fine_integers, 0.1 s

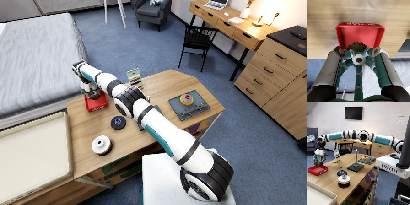R 647 548 116, 15 13 -98, 53 82 19, 31, tips 0 -22 146, 22 -7 146, 15 20 146, -13 19 146, -22 -7 146. Base. Head -5 54. Camera 16 184 821, 59 -6 -81, -9 -100 0
64729,54790,11554,8629,29001,2542,3106,0,-2247,14618,2190,-712,14576,1513,1961,14608,-1341,1912,14635,-2200,-693,14599,0,0,0,-934,9397

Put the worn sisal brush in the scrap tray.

64678,54695,11603,8627,28999,2542,1609,0,-856,13922,739,-403,13825,319,468,13621,-249,310,13688,-696,11,13796,0,-3,0,-908,9404
